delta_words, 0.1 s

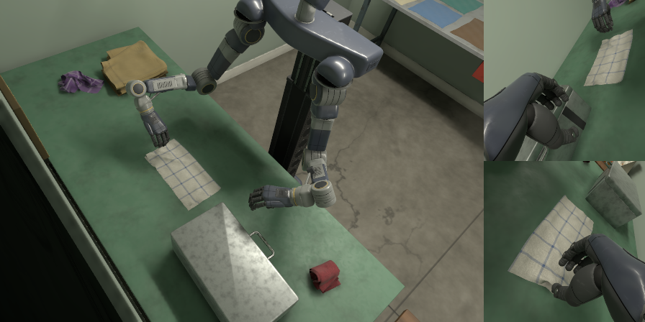R -231 1168 948, 0 100 0, 68 0 -74, 30, tips 15 24 124, 21 70 125, 4 69 125, -13 70 122, -28 72 109. L 173 1067 604, -34 94 6, 92 34 -17, 45, tips 14 -17 124, 21 -77 125, 4 -77 125, -13 -77 122, -28 -79 110. Base. Camera 2041, 8 80 59, 100 -10 0

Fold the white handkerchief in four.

R right 5 down 12 near 7 tipaway 0 close 1t500500500i500500500m500500500r500499500l500499500 L right 0 tipaway 0 close 1t500500500i500500500m500500500r500500500l500500500 B500500500
